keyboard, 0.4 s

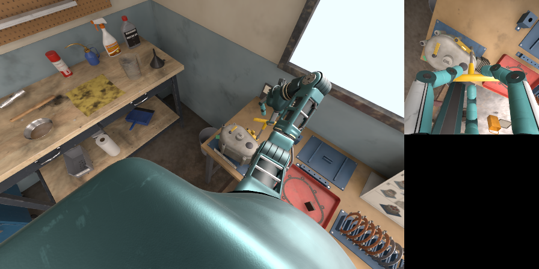R 296 581 443, 2 100 3, 70 1 -72, 37, tips 0 -27 152, 24 14 152, -24 14 152. Base. Camera 889, 0 86 52, 100 0 0

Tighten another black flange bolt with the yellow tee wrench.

> f54 s3 x15 thumb 0 5 0 index -9 -5 0 middle 8 -5 0
